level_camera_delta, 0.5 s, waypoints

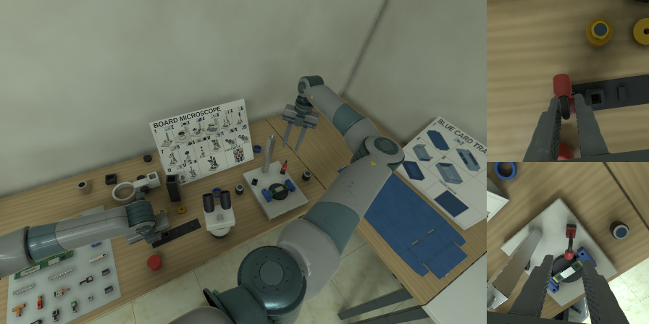R 251 701 680, -6 99 -15, 94 0 -35, 40. L -257 868 339, -9 98 16, 88 0 47, 19. Base. Camera 909, 6 77 64, 100 -8 0

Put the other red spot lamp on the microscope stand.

R462389495503513498514 L500500500500500500481 B500500500
